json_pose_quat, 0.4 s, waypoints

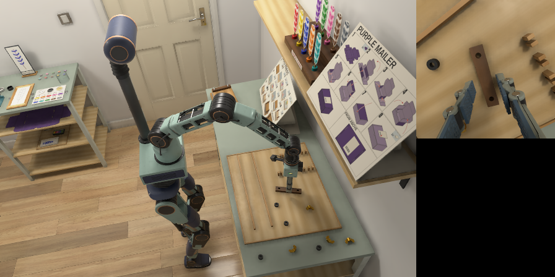R 573 -203 61, 1 -2 -100, 35 94 -2, 39. Base. Camera 222 -1045 1399, 0 68 -73, 98 -14 -12
{"arm": {"position": [0.573, -0.203, 0.061], "rotation": [0.005, 0.176, 0.984, -0.011], "gripper": 0.039}, "base": [0.000, 0.000, 0.000]}

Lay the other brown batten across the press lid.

{"arm": {"position": [0.571, -0.202, 0.029], "rotation": [-0.007, 0.175, 0.984, -0.018]}}
